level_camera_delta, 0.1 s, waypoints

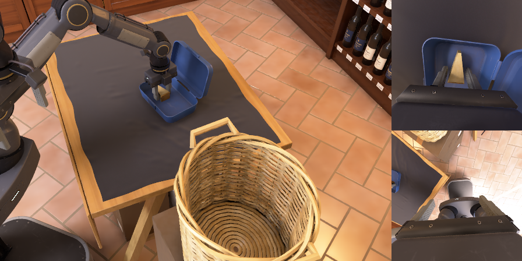R -333 584 538, 0 100 0, -37 0 -93, 110. L -120 1044 1102, 0 100 0, 79 0 62, 46. Camera 1067, 0 75 66, 100 0 0

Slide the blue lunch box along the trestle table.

R500500500500500500500 L497470498499500499500
